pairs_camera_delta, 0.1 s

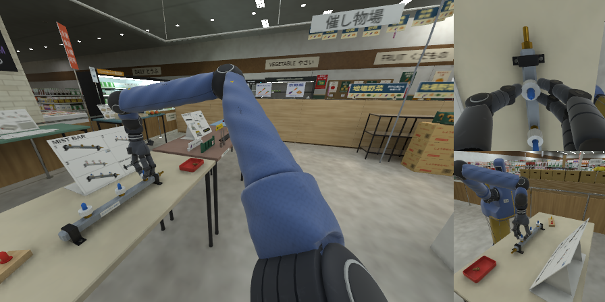R -419 113 765, 0 93 36, 88 17 -43, 25, tips 0 -24 176, 15 24 178, -15 23 177. Camera 466, 0 -93 -35

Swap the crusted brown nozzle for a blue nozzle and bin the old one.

position x=+1 y=+0 z=+0 rotation rx=-0.1 ry=+23.9 rz=+9.0 grip=-15 thumb thumb_x=+0 thumb_y=+15 thumb_z=-6 index index_x=+0 index_y=-11 index_z=-4 middle middle_x=+0 middle_y=-10 middle_z=-3
